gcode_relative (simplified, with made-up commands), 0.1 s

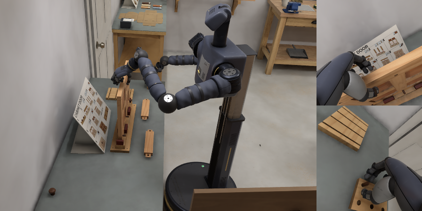R 283 -583 47, -1 0 -100, 92 -40 -1, 25, tips 15 27 125, 24 67 126, 7 67 125, -10 40 66, -22 39 59. L 557 -86 365, -4 -17 -99, -97 26 0, 42, tips 15 -18 125, 24 -75 126, 6 -76 125, -10 -40 66, -22 -39 59. Base. Camera 759 1440 1268, -22 -80 -56, -97 23 5

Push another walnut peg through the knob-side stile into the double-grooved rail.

T1 G91 G1 X0.0 Y0.0 Z0.0 A0.0 B0.0 C0.0 S24.9
